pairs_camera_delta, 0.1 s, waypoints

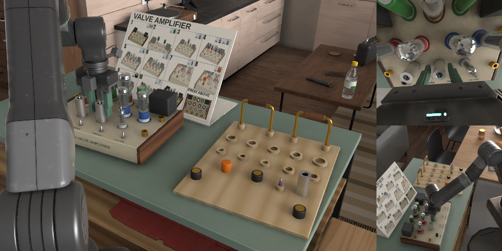R -248 -44 1125, -1 87 49, 89 23 -39, 44. Base. Camera 610, 1 -87 -49

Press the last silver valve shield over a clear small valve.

position x=+0 y=-8 z=-6 rotation rx=+0.1 ry=+0.2 rz=-0.3 | base forward=+0 left=+0 turn_left=+0.0
